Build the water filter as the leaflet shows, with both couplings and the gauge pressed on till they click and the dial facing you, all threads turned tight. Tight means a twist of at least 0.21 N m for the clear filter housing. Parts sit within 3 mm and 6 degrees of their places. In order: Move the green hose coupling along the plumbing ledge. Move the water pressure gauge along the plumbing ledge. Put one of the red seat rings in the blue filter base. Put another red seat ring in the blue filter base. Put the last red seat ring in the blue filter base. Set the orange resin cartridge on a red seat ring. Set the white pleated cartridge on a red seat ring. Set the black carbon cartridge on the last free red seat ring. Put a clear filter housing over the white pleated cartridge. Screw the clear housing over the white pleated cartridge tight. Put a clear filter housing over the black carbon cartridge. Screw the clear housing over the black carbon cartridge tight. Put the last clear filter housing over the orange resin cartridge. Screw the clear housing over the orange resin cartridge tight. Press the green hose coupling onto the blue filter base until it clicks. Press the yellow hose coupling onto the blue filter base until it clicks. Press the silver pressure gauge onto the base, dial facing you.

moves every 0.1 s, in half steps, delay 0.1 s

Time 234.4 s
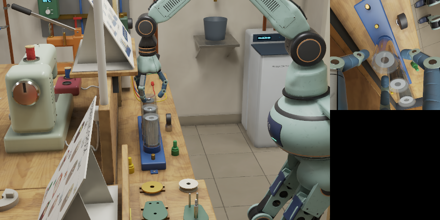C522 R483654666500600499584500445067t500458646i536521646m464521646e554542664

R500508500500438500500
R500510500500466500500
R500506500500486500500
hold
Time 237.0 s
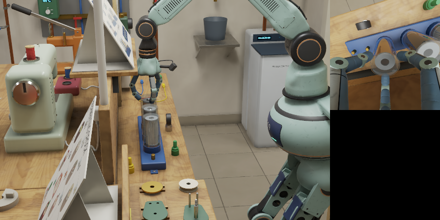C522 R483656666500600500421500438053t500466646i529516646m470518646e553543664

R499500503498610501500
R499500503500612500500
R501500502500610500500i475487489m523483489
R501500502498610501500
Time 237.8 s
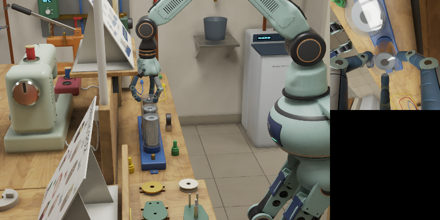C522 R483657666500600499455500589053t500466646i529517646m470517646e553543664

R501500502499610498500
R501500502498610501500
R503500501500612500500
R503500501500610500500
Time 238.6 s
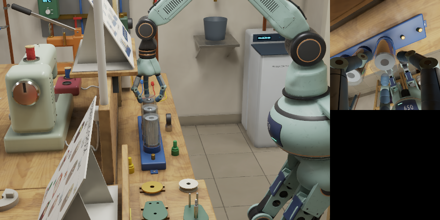C522 R483657666500600500589500546053t500465646i529517646m470517646e553543664

R500498500500540500500
hold
R500500500500502500500
hold
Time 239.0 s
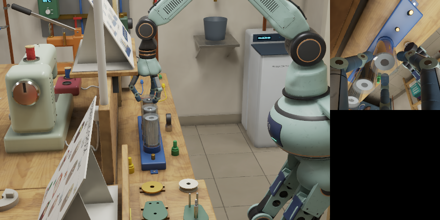C522 R483657666500600500598500519053t500466646i529517646m470517646e553543664

hold
Rt500510497i488493496m512492496
Rt500501500i500500501m501500500
Rt500498500i502501500m498501500
Rt500496500i503502500m497502500
Rt500495500i505503500m496502500
Rt500495500i505503500m496502500
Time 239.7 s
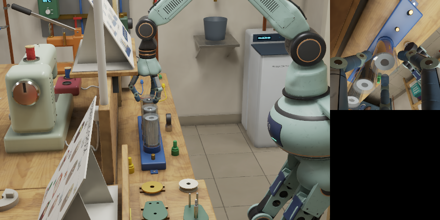C522 R483657666500600500598500518059t500462646i532518646m467519646e553543664

Rt500497500
Rt500499500i502501500m499501500
R500496500500490500500
R500490500500476500500
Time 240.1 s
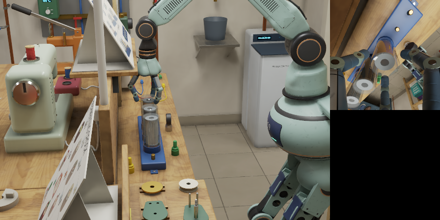C522 R483657666500600500598500521067t500458646i536521647m464521646e553543664

R500490500500452500500
R500494500500422500500
R500498500500400500500
R500500500500396500500
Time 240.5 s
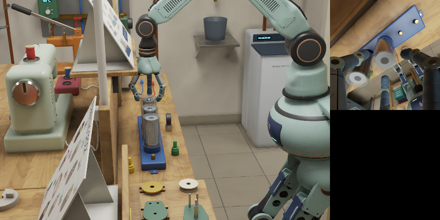C522 R483655666500600499580500560067t500458646i536521647m464521646e553542664

R500502500500394500500
R500500500501394502500
R500500500501394502500
R500500500500396500500
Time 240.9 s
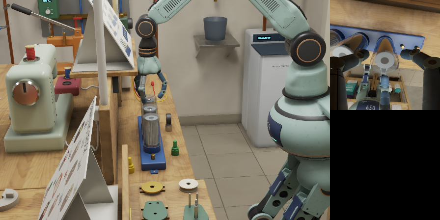C522 R483655666500600500513501599067t500458646i536521647m464521646e554542664

R500500500500396500500
R500500500500394500500
R500500500500394500500
R500500500500394500500
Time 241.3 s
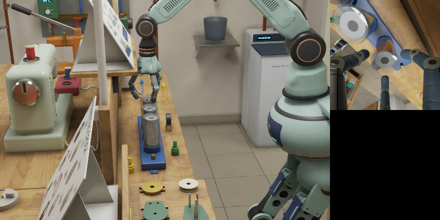C522 R483655666500600499430501572067t500458646i536521647m464521646e553542664

R500500500501396502500
R500500500501396502500
R500500500502396499500
R500500500502394499500
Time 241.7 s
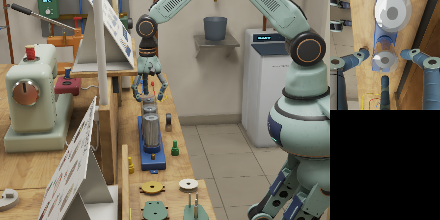C522 R483655666500600499400500501067t500458646i536521647m464521646e553542664

R500500500500396500500
R500500500500394500500
R500500500500392500500
R500500500501394502500
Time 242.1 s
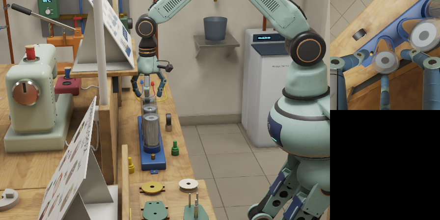C522 R483655666500600499429500430067t500458646i536521647m464521646e553542664

R500500500501396502500
R500500500502394499500
R500500500502396499500
R500500500500396500500
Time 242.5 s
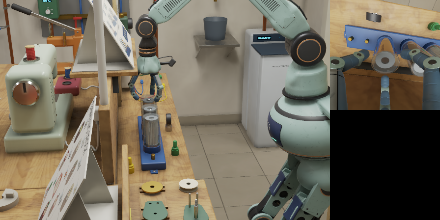C522 R483655666501600500500500400067t500458646i536521647m464521646e553542664

R500500500501394502500
R500500500501394502500
R502500499500394500500
R500500500500396500500
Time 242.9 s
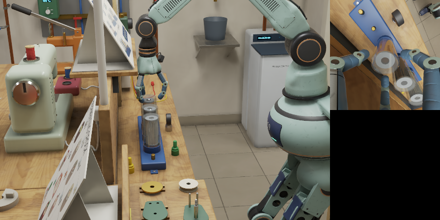C522 R483655666500600499572499430067t500458646i536521647m464521646e553542664

R500504500500412500500
R500508500500438500500
R500510500501464502500
hold
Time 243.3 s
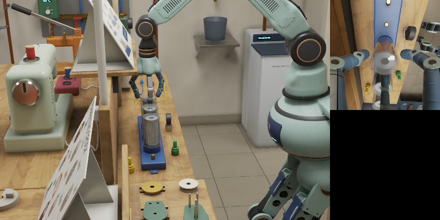C522 R483656666500600499596499471067t500458646i536521647m464521646e553543664

R500500500500498500500
hold
Rt500512500i490494500m510494500
Rt500505499i494496499m506497499
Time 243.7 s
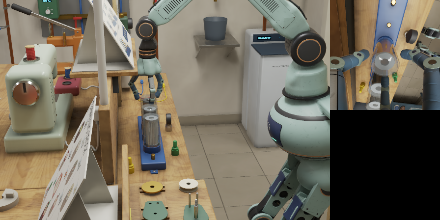C522 R483657666500600500597500474063t500461647i534520647m466520646e553543664

Rt500503500i497498500m503498500
Rt500502500i498499500m501499500
Rt500511498i488494497m511493497
Rt500518495i479488492m521488493
Rt500521492i475485488m525485489
hold
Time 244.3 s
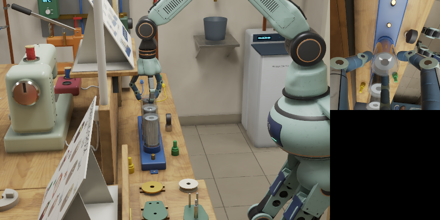C522 R483657666500600500597500474052t500466646i529517646m471517646e553543664

R500500500500524500500t500520493i476486489
R500500500500570500500
R500500500500600500500
R500500500500608500500
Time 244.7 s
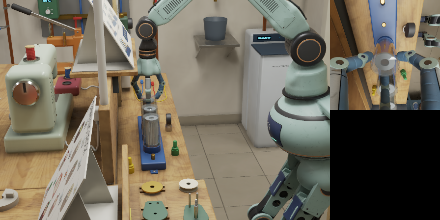C522 R483657666500600500576500435052t500466646i529517646m471517646e553543664

R500500500499612498500
R500500500499612498500
R500500500500610500500
R500500500500612500500
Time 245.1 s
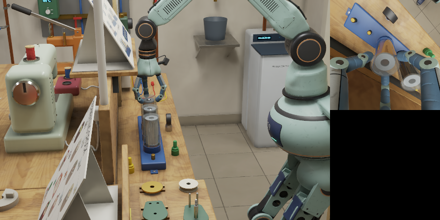C522 R483657666500600500504500400052t500466646i529517646m471517646e553543664

R500500500500612500500
R500500500498610501500
R501500502498612501500
R501500502499610498500
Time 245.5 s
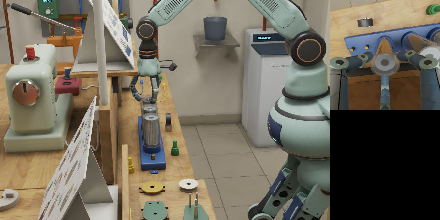C522 R483657666500600500421500439052t500467646i529517646m471518646e553543664

R498500501499610498500
R498500501498610501500
R501500502498612501500
R501500502498612501500
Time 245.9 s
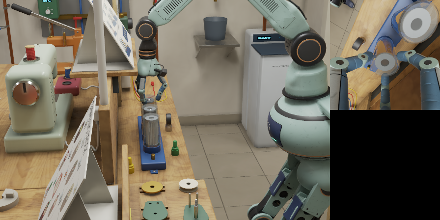C522 R483657666500600499401500517051t500467646i529517646m471518646e553543664

R501500502500610500500
R501500502499610498500
R501500502498610501500i475487489
R501500502498610501500
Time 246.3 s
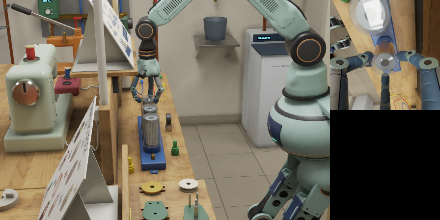C522 R483657666500600499438501578051t500466646i529516646m471517646e553543664

R501500502500610500500
R501500502500610500500
R501500502500612500500
R501500502500612500500
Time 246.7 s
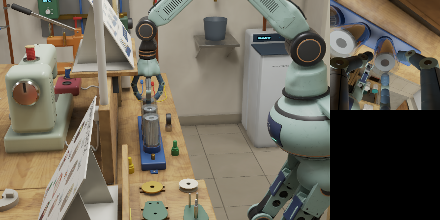C522 R483657666500600500526500597051t500466646i529517646m471517646e552543664

R501500502500610500500
R501500502500612500500
R501500502500612500500
R501500502500610500500
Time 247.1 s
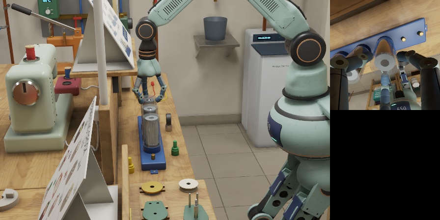C522 R483657666500600500584500555051t500466646i529517646m471517646e552543664

R500500500500586500500
R500500500500542500500
R500500500500512500500
hold
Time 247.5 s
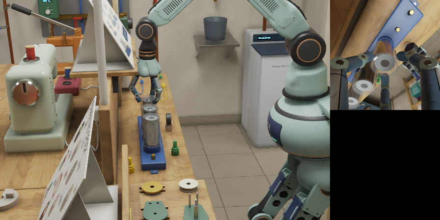C522 R483657666500600500598500518051t500466646i529517646m471517646e552543664

hold
Rt500510497i487493496m513493496
Rt500499500i499500500m501500500
Rt500498500i502501500m498501500
Rt500496500i503502500m497502500
R500500500t500494500i506503500m495503500
Rm495503500
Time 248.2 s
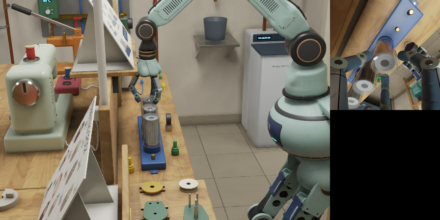C522 R483657666500600500598500518058t500463646i531519646m468519646e552543664

Rm497502500
hold
R500496500500490500500
R500492500500476500500
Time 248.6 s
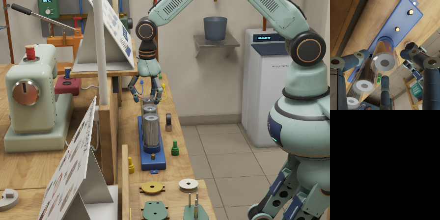C522 R483657666500600500598500519067t500459646i536521646m464521646e553543664

R500490500500450500500
R500494500500418500500
R500498500500398500500
R500500500500390500500
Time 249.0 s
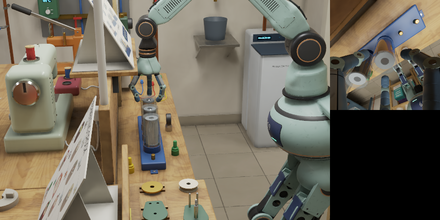C522 R483656666500600500579500562067t500459646i536521646m464521646e553543664

R500500500500392500500
R500500500500392500500
R500500500500392500500
R500500500501390502500
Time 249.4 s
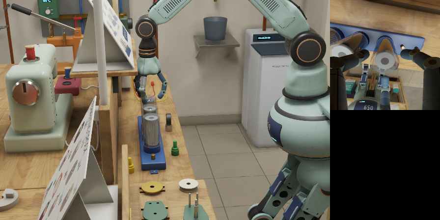C522 R483656666500600499498501600067t500459646i536521646m464521646e553543664

R500500500501390502500
R500500500502392499500
R500500500502390499500
R500500500500390500500
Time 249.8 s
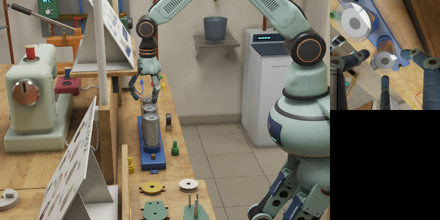C522 R483656666500600500425500567067t500459646i536521646m464521646e553542664

R501500502500390500500
R501500502500390500500
R500500500500390500500
R499500498502390499500
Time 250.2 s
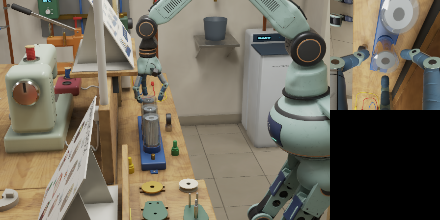C522 R483656666500600499400500501067t500459646i536521646m464521646e553542664

R500500500502392499500
R500500500500390500500
R500500500500388500500
R500500500501392502500
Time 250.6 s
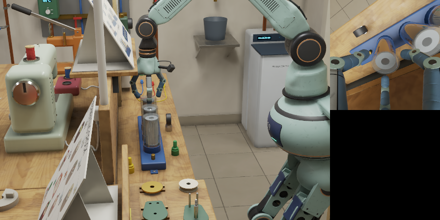C522 R483656666500600499440500420067t500459646i536521646m464521646e553542664

R500500500501392502500
R500500500502392499500
R500504500502408499500
R500510500500436500500
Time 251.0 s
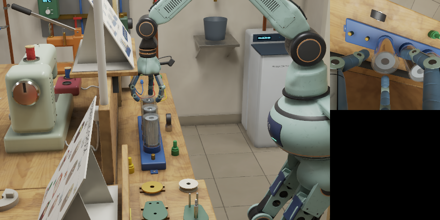C522 R483656666500600500512500401067t500459646i536521646m464521646e553543664

R500510500500464500500
R500504500500486500500
hold
R500500500
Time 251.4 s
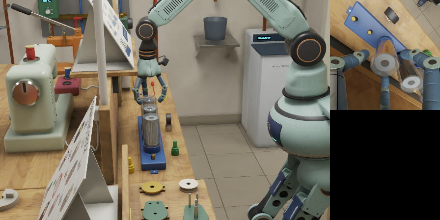C522 R483657666500600500528500404067t500459646i536521646m464521646e553543664

Rt500511500i490494500m510494500
Rt500505499i494497499m505496499
Rt500503500i497498500m502498500
Rt500501500i498499500m501499500
Rt500510498i488493497m511493497
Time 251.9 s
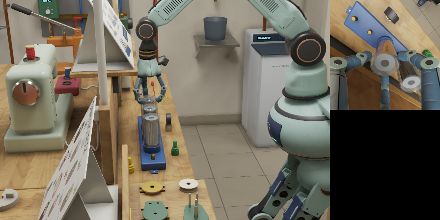C522 R483657666500600500528500404055t500465646i530518647m469518646e553543664

Rt500518495i479488492m521488493
Rt500520493i475486489m525486490
hold
R500500500500522500500
R500500500500562500500
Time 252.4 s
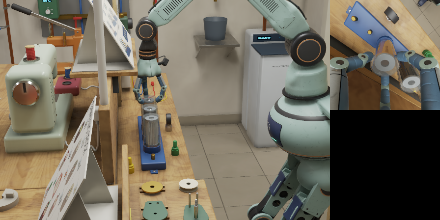C522 R483657666500600500522500402051t500467646i529516646m471518646e552543664

R500500500500592500500m523486490
R500500500500602500500
R500500500500602500500
R500500500498602501500
